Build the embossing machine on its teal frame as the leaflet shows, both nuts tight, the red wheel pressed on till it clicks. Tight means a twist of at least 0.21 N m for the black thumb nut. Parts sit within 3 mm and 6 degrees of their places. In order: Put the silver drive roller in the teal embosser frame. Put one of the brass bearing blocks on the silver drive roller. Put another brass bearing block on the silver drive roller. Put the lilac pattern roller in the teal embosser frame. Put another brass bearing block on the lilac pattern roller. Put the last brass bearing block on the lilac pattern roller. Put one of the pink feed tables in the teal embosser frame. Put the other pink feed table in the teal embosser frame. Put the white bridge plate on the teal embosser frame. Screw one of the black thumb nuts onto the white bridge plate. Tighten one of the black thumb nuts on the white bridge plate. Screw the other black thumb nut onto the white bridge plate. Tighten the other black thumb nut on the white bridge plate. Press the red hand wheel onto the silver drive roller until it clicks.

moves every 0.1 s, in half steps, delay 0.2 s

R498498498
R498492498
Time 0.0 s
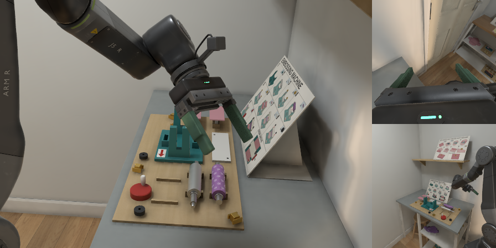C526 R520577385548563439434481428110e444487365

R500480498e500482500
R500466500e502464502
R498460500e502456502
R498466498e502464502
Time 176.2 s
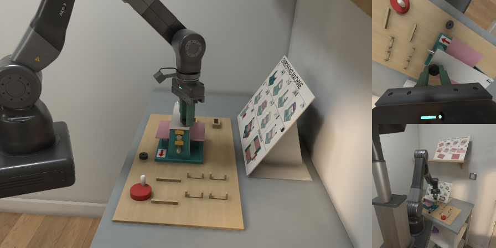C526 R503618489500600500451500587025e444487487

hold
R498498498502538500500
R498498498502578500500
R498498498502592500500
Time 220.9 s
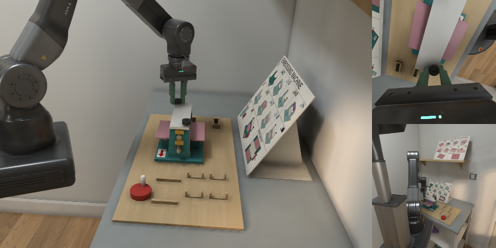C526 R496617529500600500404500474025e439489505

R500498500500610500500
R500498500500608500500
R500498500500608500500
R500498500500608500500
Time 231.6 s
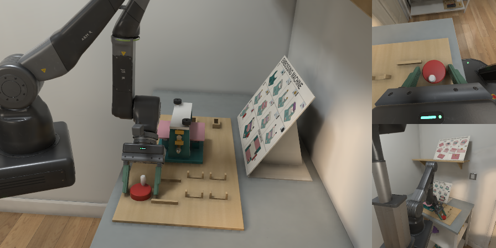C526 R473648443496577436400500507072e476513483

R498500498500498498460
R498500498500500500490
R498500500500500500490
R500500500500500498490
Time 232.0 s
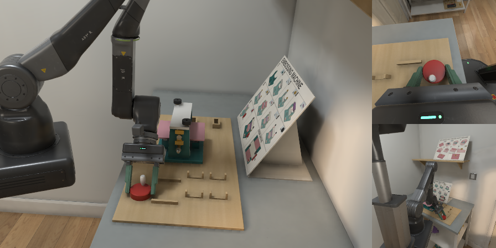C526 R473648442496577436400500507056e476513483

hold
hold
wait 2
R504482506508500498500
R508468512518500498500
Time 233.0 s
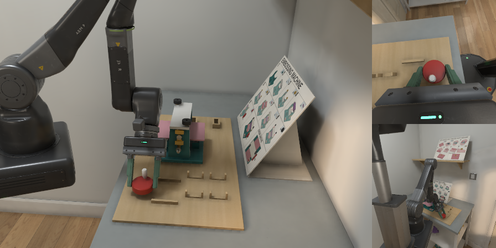C526 R475643445497584446400501507056e468504480

R518490526536500498500
R518490526536500498500
R516492526536500498500
R516494526536500498500
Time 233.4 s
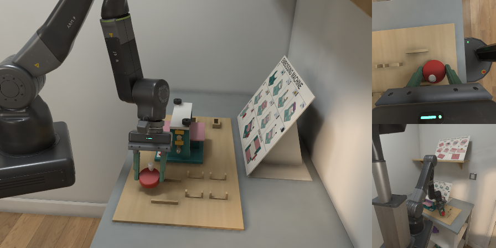C526 R479641450498596471400500507056e461497476

R516496528536500498500
R516496530536498498500
R516494530538498498500
R516494530538500498500
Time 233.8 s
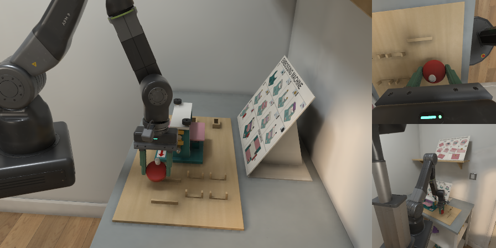C526 R483640456500600498400500507056e457494472

R518496528538500498500
R518496528538500498500
R516498528538500498500
R516498528538498498500
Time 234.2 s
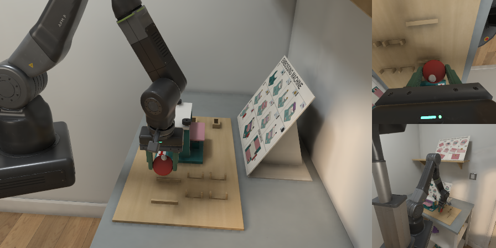C526 R488639462502597525400501507056e458495464

R518498526540498498500
R516498526540500498500
R514502526538500498500
R514502526536500498500
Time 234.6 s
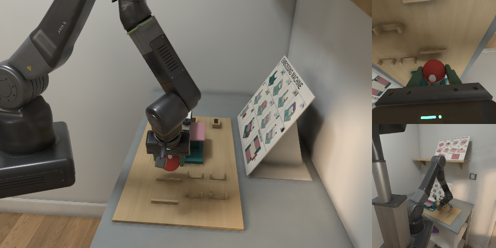C526 R492639468504586551400501506056e463500455

R510500520530500500500
R506500514520500500500
R502500510512500500500
R498500508508500500500
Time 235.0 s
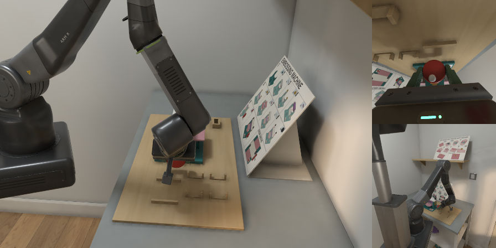C526 R496639473505570572400501507056e470508448

R498500504
R498500502502500500500
hold
hold
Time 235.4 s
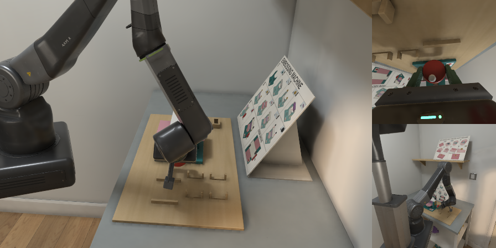C526 R497639475505565576400500507056e472511446

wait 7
R498498502
hold
hold
R498496512
R498494522498502500500
R498496524
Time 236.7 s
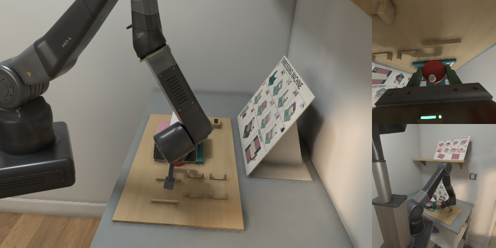C526 R497639475505564576400500507056e472511446

R498498520
R500498518
R500498518
R500498518
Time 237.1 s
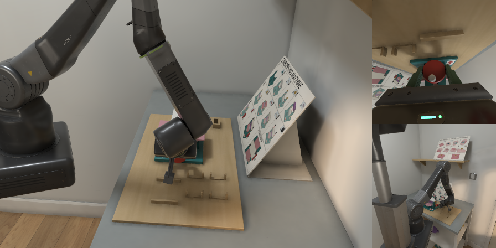C526 R497639480506565576400500508056e472510449

R500498516
R500498512
hold
hold
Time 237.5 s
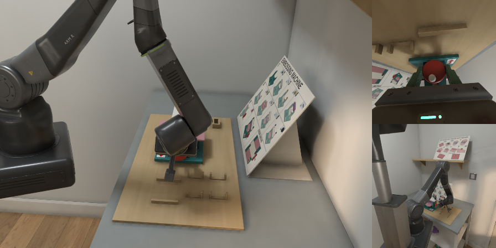C526 R498639482506565576400500507056e472510451

R498500506
R498500502
R498500498
R498498496
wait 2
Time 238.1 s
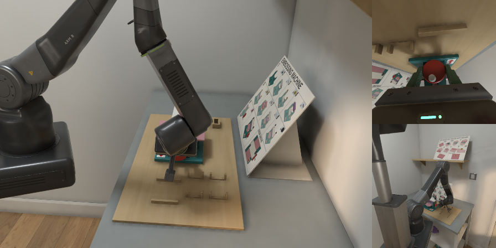C526 R498639482506565576400500507056e472510451

R498500496500500500518
hold
hold
R498498498
hold
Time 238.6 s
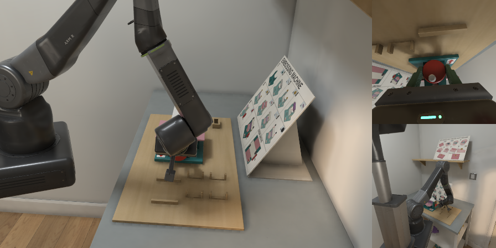C526 R498639482505565576400500507065e472510451

R498498502
hold
hold
R496478480
R494458458
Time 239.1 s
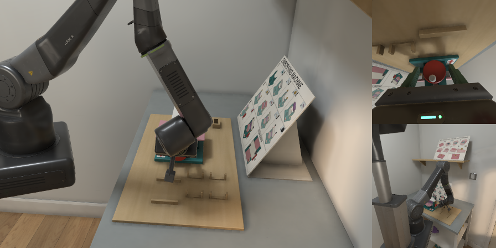C526 R498639481506565576400500507074e472510450

R492440448
R494430452
R496422458
R496422464
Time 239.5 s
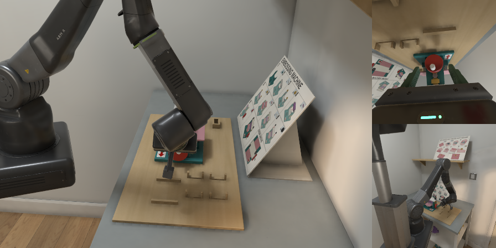C526 R497629472506565576400500508074e466504447

R496438474
R496458482
R498474490
R498484496
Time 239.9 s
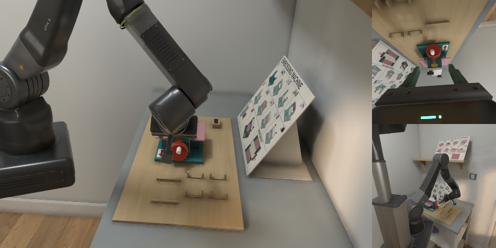C526 R496614465506565576400500508074e455495446

hold
hold
hold
hold
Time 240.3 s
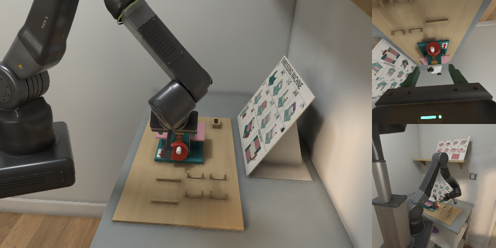C526 R496612464506565576400500507074e452493446

hold
hold
hold
hold
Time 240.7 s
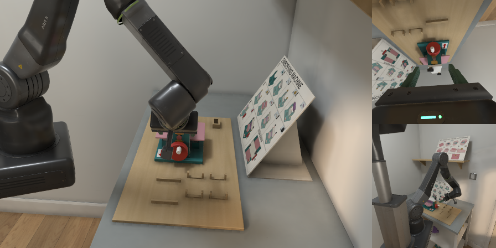C526 R496612464506565576400500507074e452493446

hold
hold
hold
hold
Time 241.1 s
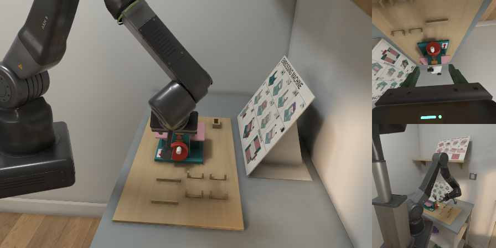C526 R496612464506565576400500507074e452493446

done
